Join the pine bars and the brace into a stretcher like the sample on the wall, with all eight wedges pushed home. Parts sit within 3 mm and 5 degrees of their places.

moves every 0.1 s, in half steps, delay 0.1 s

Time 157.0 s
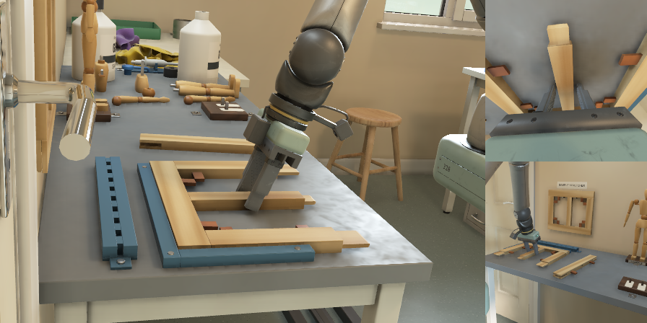C519 R511585448467594491526500403042e569458494

R494460519
R489464540500502500500
R482474569500504498514
R473484596500506498500e508494570
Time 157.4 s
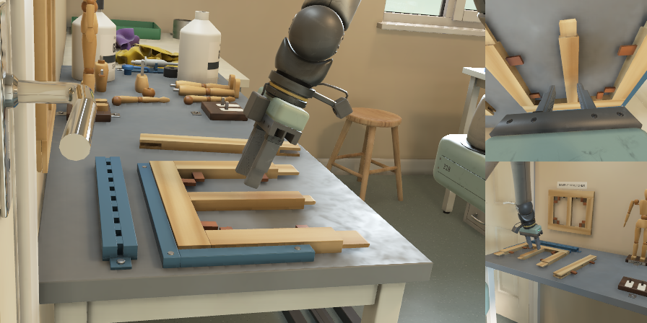C519 R510577453467594491525500403042e573454500

R469492614500506498500e505500578
R468496621500506498500e507504578
R466496623500508498500e509508575
R466496623502508498500e509512575
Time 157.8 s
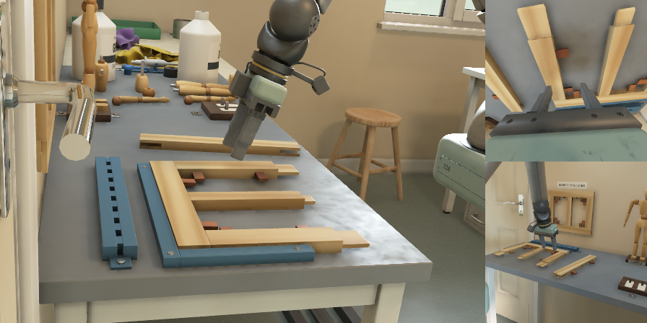C519 R503574476468594493521500402056e574454516

R468496621502508500500e509514573
R467498617500508500500
R469506600500506498500
R472520574500504498500
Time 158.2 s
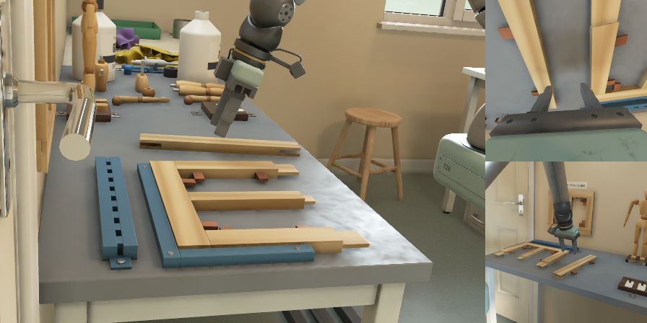C519 R496573503468595495515500401056e576457533

R479524545
R486522520
R492516503
hold
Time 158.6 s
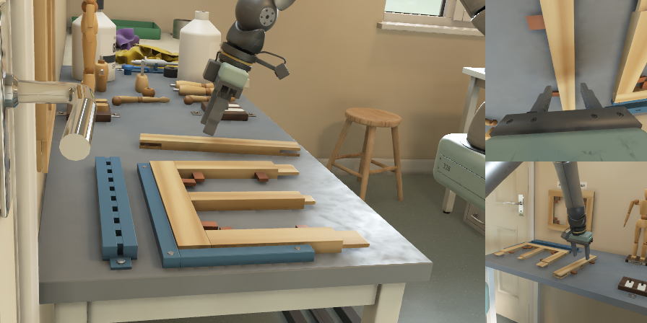C519 R492578514469595495513499401056e574462540

hold
hold
hold
R498506500502500500497
R496514500502500500496
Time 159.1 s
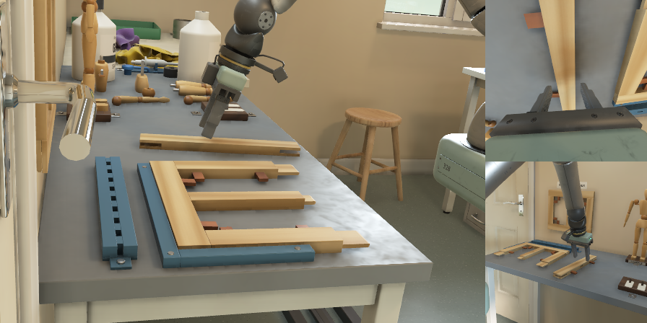C519 R491579514469595496513500401056e573463539

R492524499500500500497
R490528499
R492524497
R496516498
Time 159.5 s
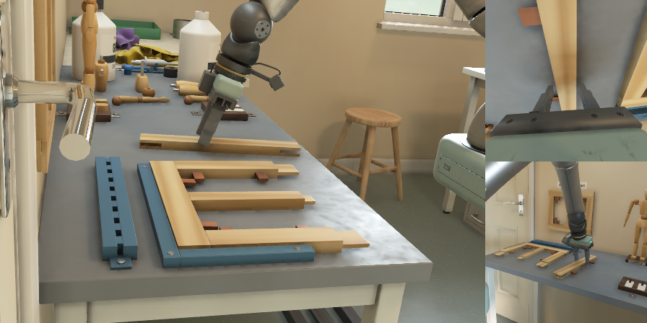C519 R490583514469595496513500401050e570465538

R498508500
R498502500
hold
hold
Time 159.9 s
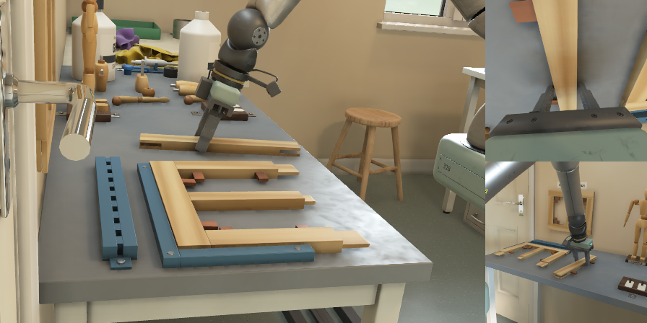C519 R489586514469595496513500401050e568467538

R500500500500502500497
R500500500500500500496
R500500500500500500497
hold
R500500500500500500497
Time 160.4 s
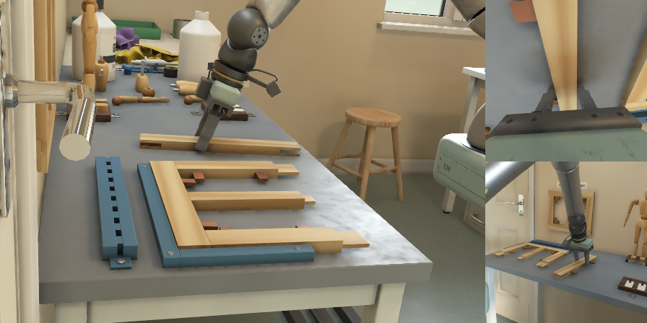C519 R489586514469595496512500401044e568467538

hold
R500500500500500500497
hold
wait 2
R500500500500500500490
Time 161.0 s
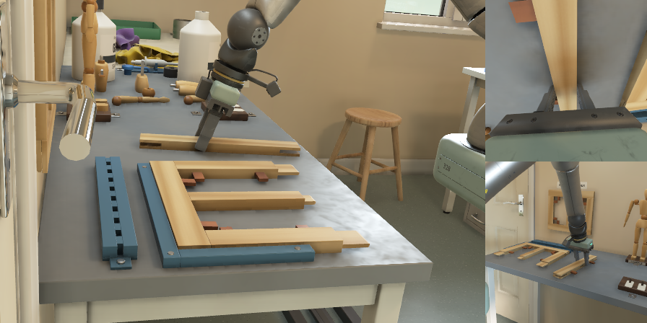C519 R489586514469595496512500401040e568466538

R500498500502500500490
R502490500510500503490
R502480498523498503500e504472445
R509466489535492504500
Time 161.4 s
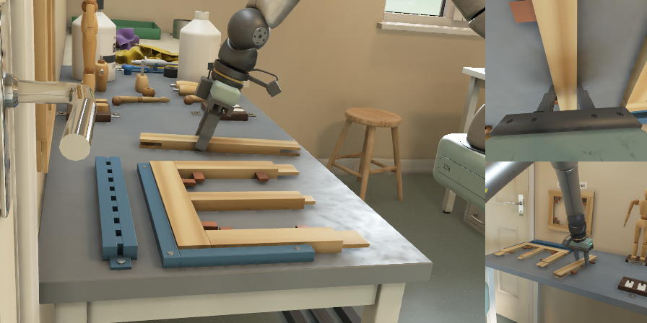C519 R489585514469595498512502401040e568465535

R520460480541486505500
R539464459531470506500
R557478441517456504500
R572490427504446500500
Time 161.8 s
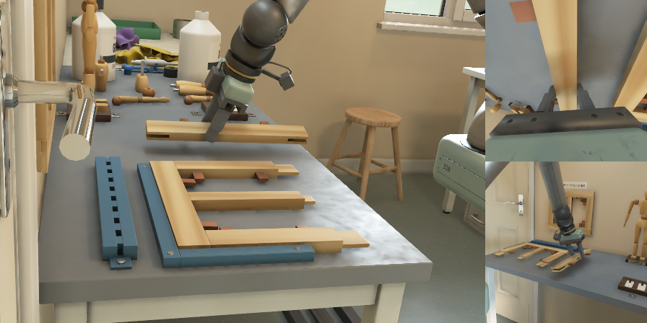C519 R492578510464591518521527406039e572456517

R577498418498438498500
R579502418496436496500
R583502416495436495500
R581502416495436495500
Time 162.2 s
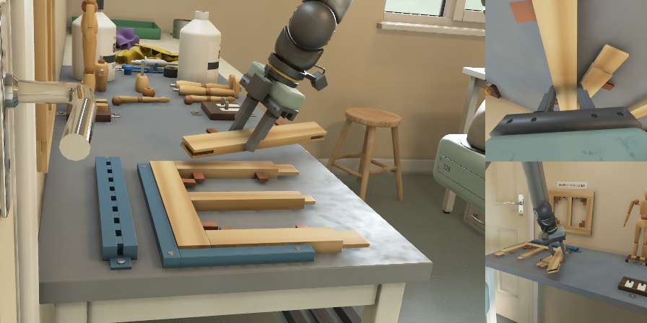C519 R510576492458591501563529428039e582448512

R581500416495436495500
R581502416497436494500
R581502416497436494500
R579502414497436492500
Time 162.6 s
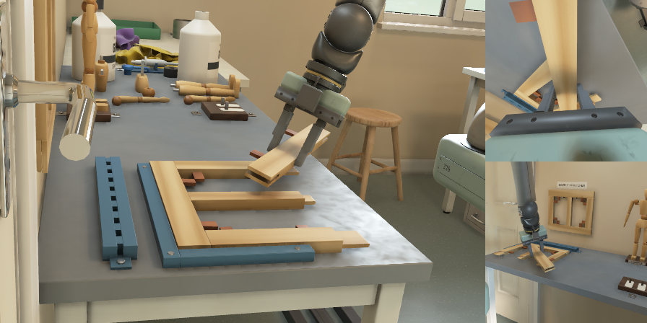C519 R528576473467592480590525466039e587446515

R579502416497438492500
R573504423499442490500e445552563
R563510432500450486500e428568555
R541522453502466480500e421580544
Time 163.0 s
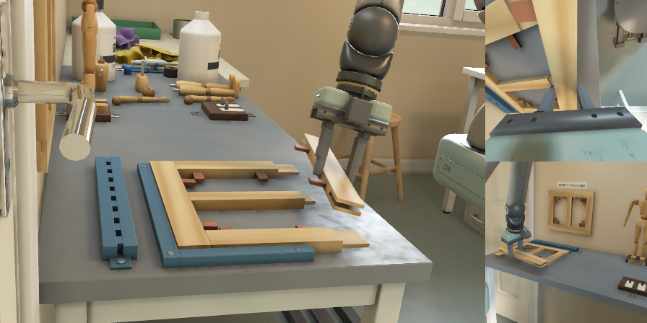C519 R545577455485593468597520511039e579454528

R525530471503480475500e423584531
R511528487504490479500
R504520498504498485500
R500510500503500492500
